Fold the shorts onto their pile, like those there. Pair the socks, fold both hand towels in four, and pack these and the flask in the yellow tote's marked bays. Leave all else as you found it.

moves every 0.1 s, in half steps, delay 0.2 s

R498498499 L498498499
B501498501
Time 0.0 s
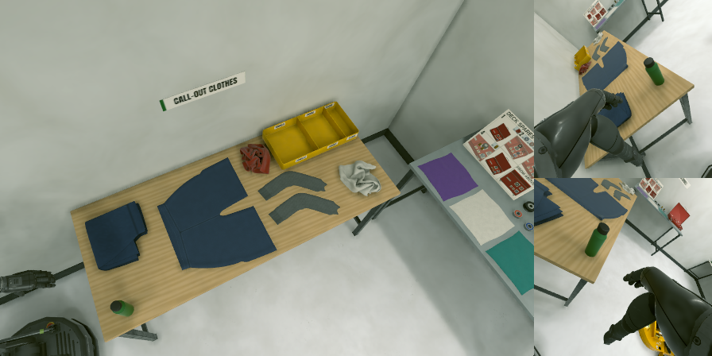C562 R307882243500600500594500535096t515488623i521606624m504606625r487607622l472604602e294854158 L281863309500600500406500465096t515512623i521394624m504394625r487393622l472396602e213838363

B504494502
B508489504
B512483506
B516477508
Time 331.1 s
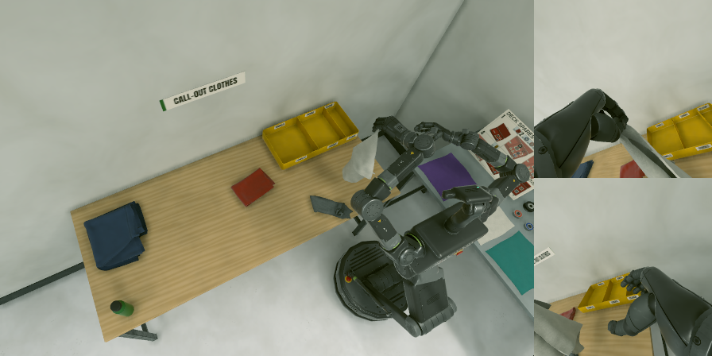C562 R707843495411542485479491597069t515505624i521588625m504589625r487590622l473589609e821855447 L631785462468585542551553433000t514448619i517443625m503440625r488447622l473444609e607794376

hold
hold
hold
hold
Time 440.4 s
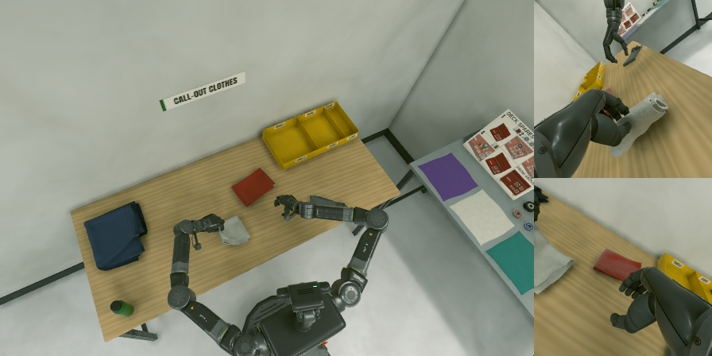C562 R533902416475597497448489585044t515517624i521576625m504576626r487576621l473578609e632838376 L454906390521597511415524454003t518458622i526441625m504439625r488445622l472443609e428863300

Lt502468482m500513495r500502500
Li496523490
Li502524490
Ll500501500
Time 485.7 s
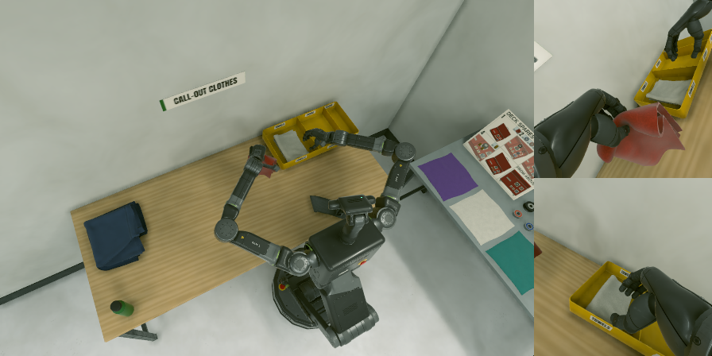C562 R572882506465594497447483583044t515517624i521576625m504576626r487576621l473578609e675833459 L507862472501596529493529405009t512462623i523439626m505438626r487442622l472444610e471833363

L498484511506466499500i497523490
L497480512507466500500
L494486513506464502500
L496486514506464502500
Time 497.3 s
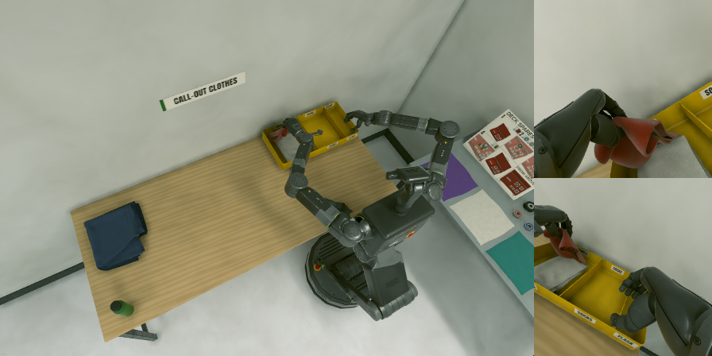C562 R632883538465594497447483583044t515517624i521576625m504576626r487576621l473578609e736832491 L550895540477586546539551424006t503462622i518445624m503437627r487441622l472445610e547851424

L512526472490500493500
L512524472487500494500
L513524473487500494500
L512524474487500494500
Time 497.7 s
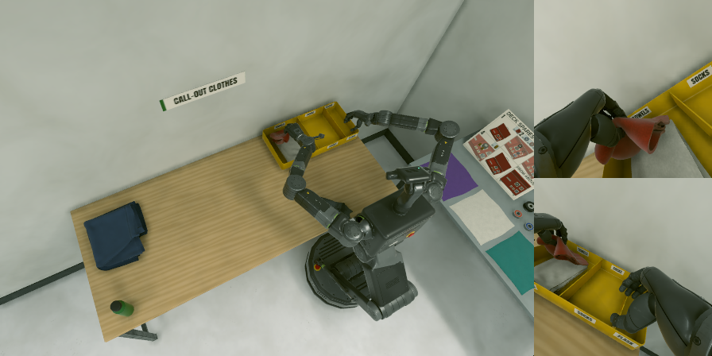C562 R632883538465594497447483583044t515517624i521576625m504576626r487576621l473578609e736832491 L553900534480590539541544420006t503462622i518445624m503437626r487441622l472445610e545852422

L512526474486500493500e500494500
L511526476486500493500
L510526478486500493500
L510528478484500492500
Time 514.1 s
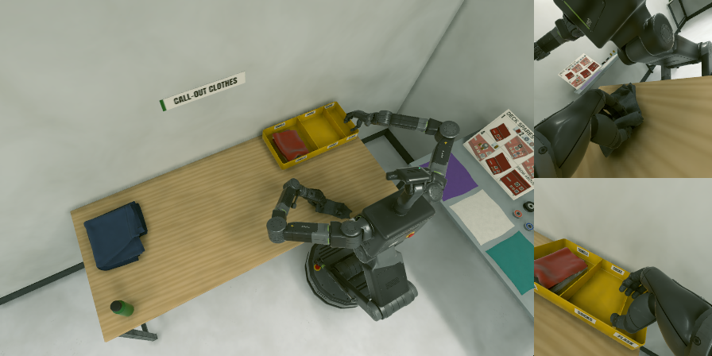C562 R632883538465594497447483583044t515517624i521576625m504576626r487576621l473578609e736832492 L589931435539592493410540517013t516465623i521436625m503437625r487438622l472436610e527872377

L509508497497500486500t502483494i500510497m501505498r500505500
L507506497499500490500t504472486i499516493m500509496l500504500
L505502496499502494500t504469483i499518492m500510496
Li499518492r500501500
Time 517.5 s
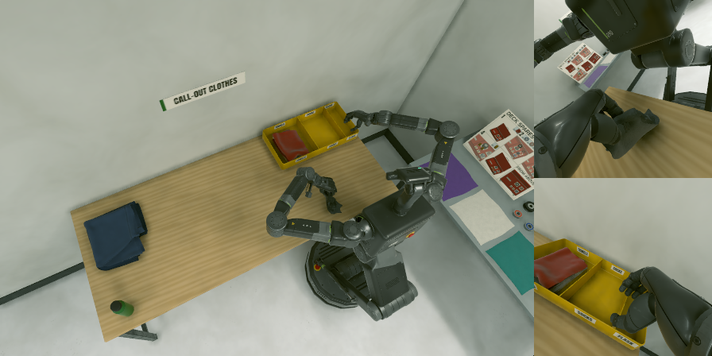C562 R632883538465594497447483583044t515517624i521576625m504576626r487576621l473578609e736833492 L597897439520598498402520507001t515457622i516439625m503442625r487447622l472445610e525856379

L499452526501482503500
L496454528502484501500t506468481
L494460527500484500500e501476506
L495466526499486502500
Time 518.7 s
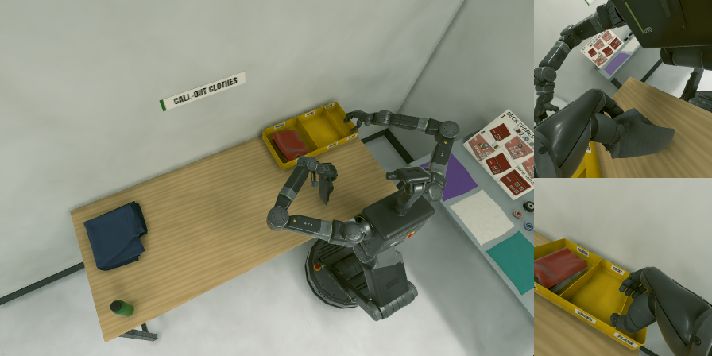C562 R632883538465594497447483583044t515517624i521576625m504576626r487576621l473578609e736833492 L595883449518598502402518488001t515457622i516439625m503442625r487447622l472446610e525848382

hold
hold
hold
hold
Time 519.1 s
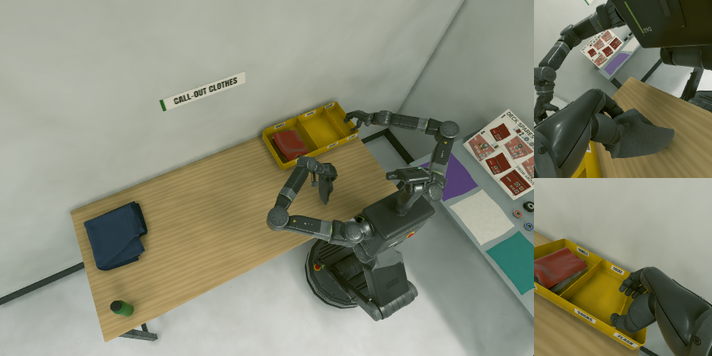C562 R632883538465594497447483583044t515517624i521576625m504576626r487576621l473578609e736833492 L595883449518598502402518488001t515457622i516439625m503442625r487447622l472446610e525848381

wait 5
L499492502500494500500
L498484506501486498500
L498476511501480498500
L497472512501474498500
L497468515502470497500
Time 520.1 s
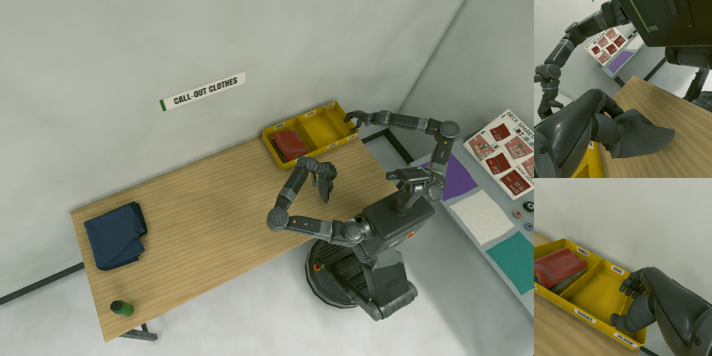C562 R632883538465594497447483583044t515517624i521576625m504576626r487576621l473578609e736833492 L594880451518598504404519478001t514457622i516439625m503442625r487447622l472446610e525847380

L498466518502468497500
L498466518502468497500
L497468519502466497500
L497472519502466497500e499480483
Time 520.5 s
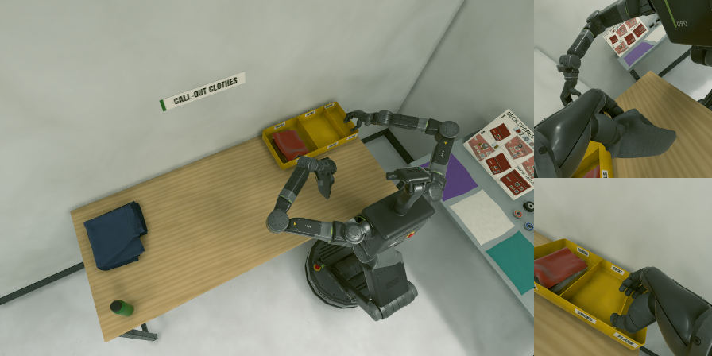C562 R632883538465594497447483583044t515517624i521576625m504576626r487576621l473578609e736833492 L593873455519598510413521456001t514457622i516439625m503442625r487447622l472446610e525844377

L498474521502466497500e500476486
L498478521502466497500
L498482521504466498500
L498484521503466499500
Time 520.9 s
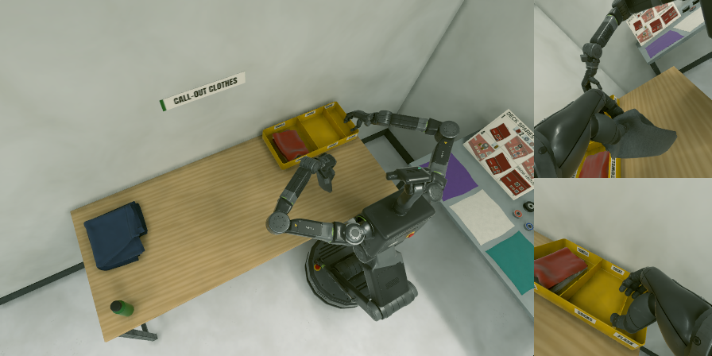C562 R632883538465594497447483583044t515517624i521576625m504576626r487576621l473578609e736833492 L593868460518597515427524436001t514456622i516439625m503442625r487447622l472446610e525840374

L499484523503466499500
L501486524503466499500
L501486524504466501500
L499486523504466501500
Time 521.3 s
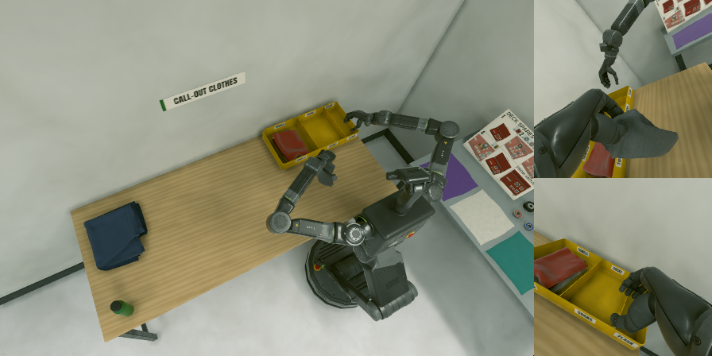C562 R632883538465594497447483583044t515517624i521576625m504576626r487576621l473578609e736833492 L592866466514597521445526421001t514456622i516439625m503442626r487447622l472446610e526836374

L499486523503466499500e510468514
L501488524503466499500
L501488524503466499500
L499488526503466499500
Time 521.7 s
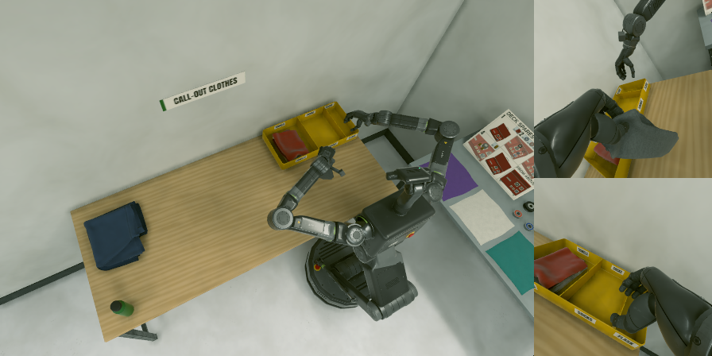C562 R632883538465594497447483583044t515517624i521576625m504576626r487576621l473578609e736832492 L592863471508596526466528410001t514456622i516439625m503442626r487447622l472446610e527830377

L499488526503466499500
L501488527504466501500
L501490527504466501500
L502490530503466499500e522472543
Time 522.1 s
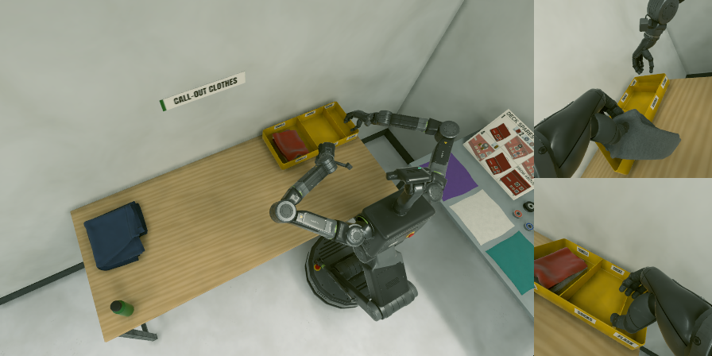C562 R632883538465594497447483583044t515517624i521576625m504576626r487576621l473578609e736832492 L591861478502595530489530405001t514456622i516439625m503442626r487447622l472446610e530826384

L500490529503466499500e527472547
L502492530504466501500e528472548
L502494530504466501500
L501494532503466499500
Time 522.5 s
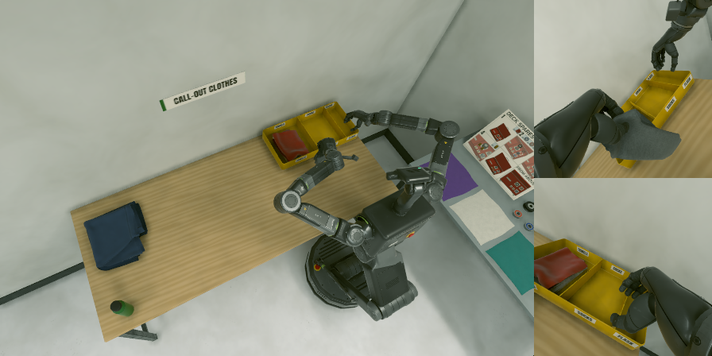C562 R632883538465594497447483583044t515517624i521576625m504576626r487576621l473578609e736832492 L591860484496595531509532406001t514456622i516439625m503442626r487447622l472446610e535820393

L502494530503466499500
L500496529503468499500
L501498524503472499500
L501498520502478501500
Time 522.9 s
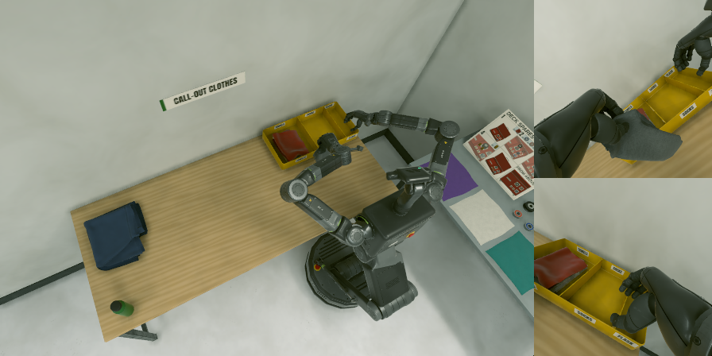C562 R632883538465594497447483583044t515517624i521576625m504576626r487576621l473578609e736832492 L591859491488594531532533411001t514456622i516439625m503442626r487447622l472446610e542816404

L500496514502484501500
L498496506502490501500
hold
hold
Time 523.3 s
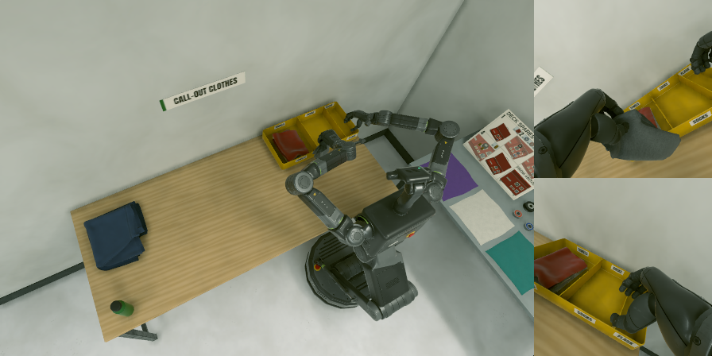C562 R632883538465594497447483583044t515517624i521576625m504576626r487576621l473578609e736832491 L591859495484594530543534417001t514456622i516439625m503442626r487447622l472446610e547815410

hold
hold
hold
hold
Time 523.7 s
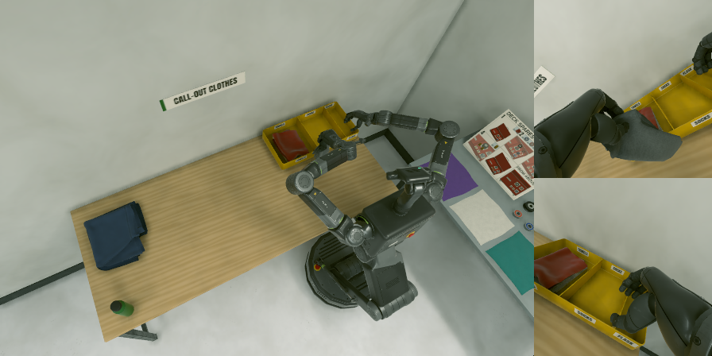C562 R632883538465594497447483583044t515517624i521576625m504576626r487576621l473578609e736832491 L591859495484594530543534417001t514456622i516439625m503442626r487447622l472446610e547815410

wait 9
B500500498
B500500487
B500500469
B500500453
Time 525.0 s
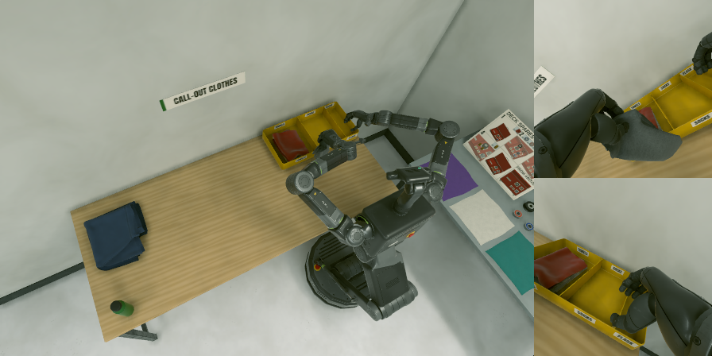C562 R634883538465594497448483584044t515517624i521576625m504576626r487576621l473578609e737832490 L592859495485594531542534416001t514456622i516439625m503442626r487447622l472446610e547815411

B500500443
B500500439
B500500444
Lm502512494 B500500455
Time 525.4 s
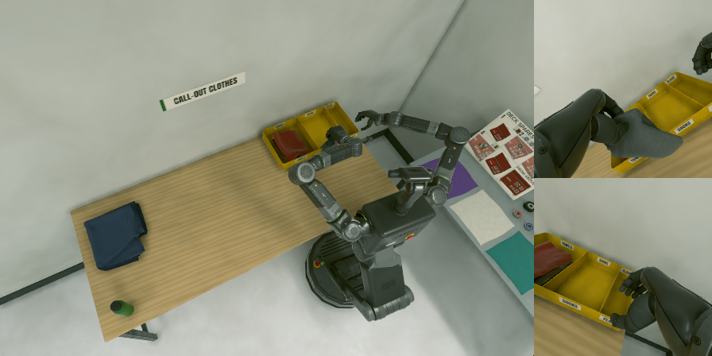C562 R660883540465594503462483591044t515517624i521576625m504576626r487576621l473578609e753832476 L611859505490594533528534410001t514456622i516439625m503442626r487447622l472446610e553815429

B500500472
hold
hold
hold
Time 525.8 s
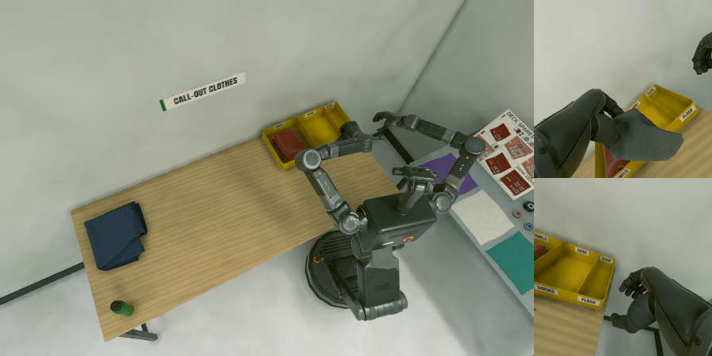C562 R674883540465594506471483594044t515517624i521576625m504576626r487576621l473578609e761832467 L623859509493594534519534408001t515456622i516439625m504442626r487447622l472446610e557815439

hold
hold
hold
hold
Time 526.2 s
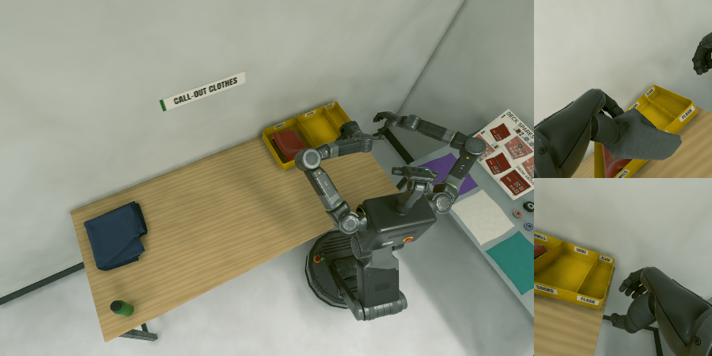C562 R673883540466594506471483594044t515517624i521576625m504576626r487576621l473578609e761832467 L622859509493594534520534408001t515456622i516439625m504442626r487447622l472446610e557815438

hold
hold
hold
hold
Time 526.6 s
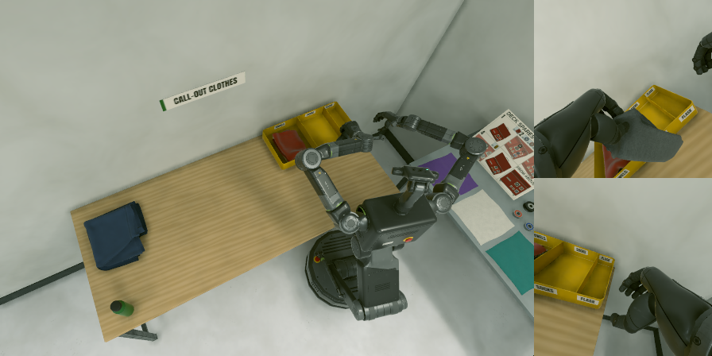C562 R673883540466594506471483594044t515517624i521576625m504576626r487576621l473578609e761832467 L622859509493594534520534408001t515456622i516439625m504442626r487447622l472446610e557815438

hold
hold
hold
hold
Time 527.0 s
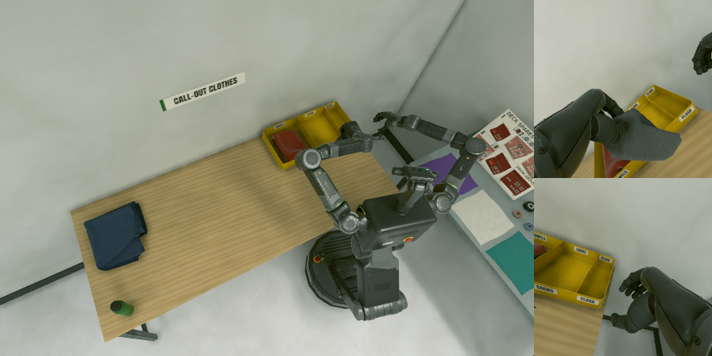C562 R674883540466594506471483594044t515517624i521576625m504576626r487576621l473578609e761832467 L622859509493594534520534408001t515456622i516439625m504442626r487447622l472446610e557815438

hold
hold
hold
hold
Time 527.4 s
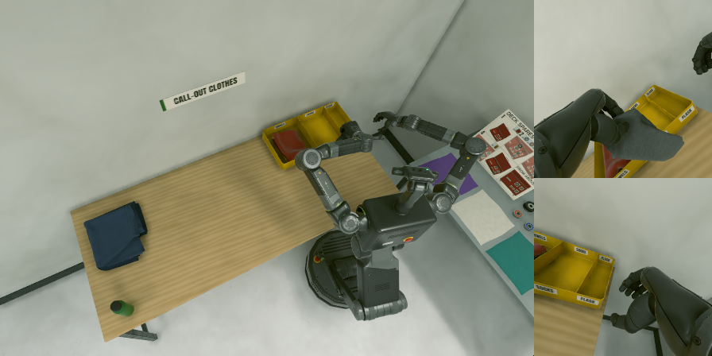C562 R673883540466594506471483594044t515517624i521576625m504576626r487576621l473578609e761832467 L622859509493594534520534408001t515456622i516439625m504442626r487447622l472446610e557815438

hold
hold
hold
hold
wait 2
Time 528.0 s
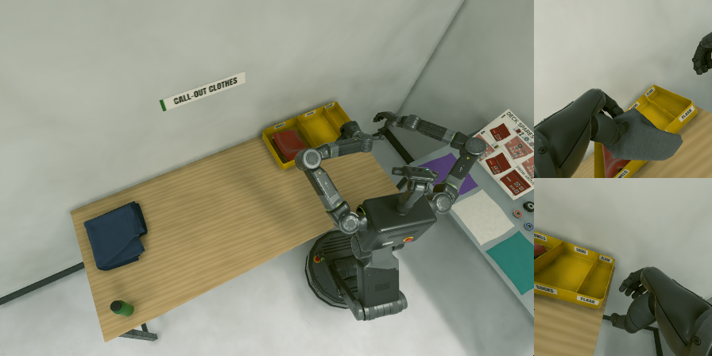C562 R673883540466594506471483594044t515517624i521576625m504576626r487576621l473578609e761832467 L622859509493594534520534408001t515456622i516439625m504442626r487447622l472446610e557815438

hold
L497492505500498500500
L496484514500496500500
L494476523503494499500
L491472528503494499500
L488476536502492501500
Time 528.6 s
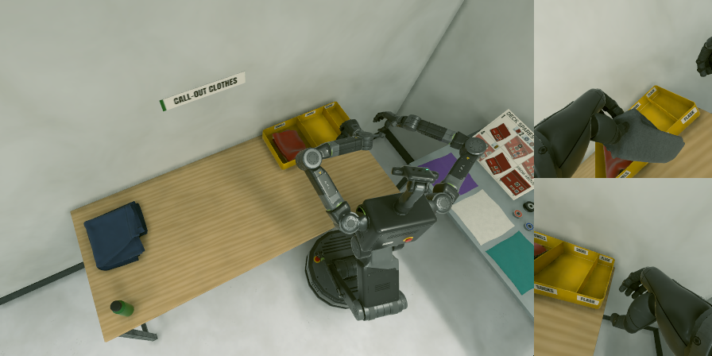C562 R674883540466594506471483594044t515517624i521576625m504576626r487576621l473578609e761832467 L621856513492594534523535409001t515456622i516439625m504442626r487447622l472446610e558815439

L486480539502492501500
L484490542503492499500
L483494544e512504511
L481498543500496500500e512504511
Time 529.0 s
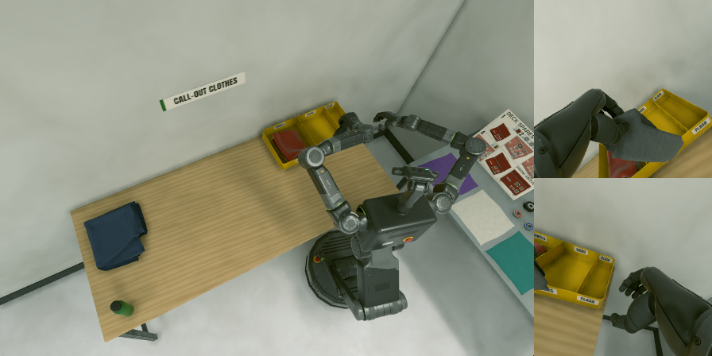C562 R674883540466594506471483594044t515517624i521576625m504576626r487576621l473578609e761832467 L619853520490593534527536411001t515456622i516439625m504442626r487447622l472446610e561815441

L480496544500494500500e513508513
L480498544e514508514
L479498546503496499500
L477498545503494499500
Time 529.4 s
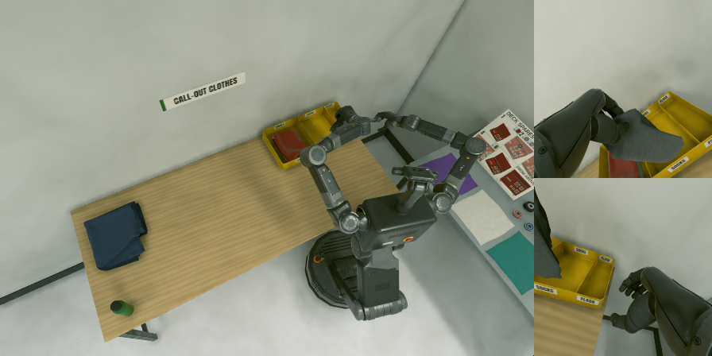C562 R673883540466594506471483594044t515517624i521576625m504576626r487576621l473578609e761832467 L615853530489594533530535411001t515456622i516439625m504442626r487447622l472446610e564816444

L479498546502494501500
L479498546500494500500
L477498545
L478498543501496498500
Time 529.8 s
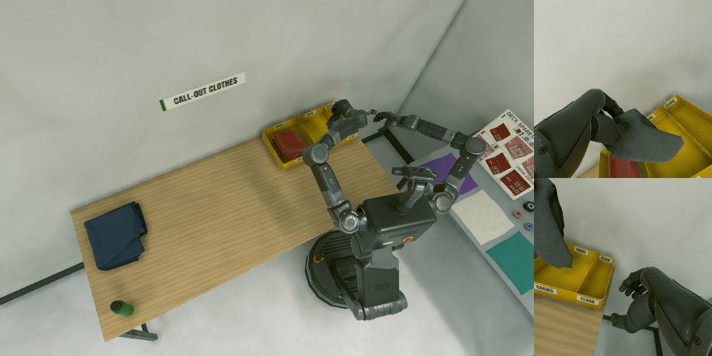C562 R674883540466594506471483594044t515517624i521576625m504576626r487576621l473578609e761832467 L610853542487594533534535413001t515456622i516439625m504442626r487447622l472446610e568819447

L476498544502494501500
L476500547e529508517
L475506548500496500500
L475510546
